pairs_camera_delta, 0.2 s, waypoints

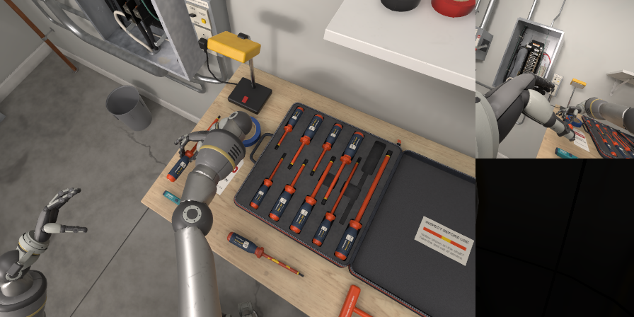R -152 -3 882, -40 80 45, -86 -49 11, 18, tips 14 33 105, 18 64 106, 3 64 108, -12 107 94, -26 90 85. L -403 133 707, 96 -20 20, 20 98 3, 81, tips 13 10 103, 18 -89 104, 3 -89 105, -11 -90 102, -24 -88 86. Camera 866, -12 -38 -92

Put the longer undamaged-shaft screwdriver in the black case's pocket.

R: position x=+5 y=-3 z=-5 rotation rx=+0.2 ry=+0.2 rz=+0.1 grip=-15 thumb thumb_x=+1 thumb_y=+25 thumb_z=-12 index index_x=-1 index_y=-13 index_z=-2 middle middle_x=+1 middle_y=-11 middle_z=-3 ring ring_x=+0 ring_y=+0 ring_z=+0 little little_x=-1 little_y=+2 little_z=-2 | L: position x=+0 y=+0 z=+0
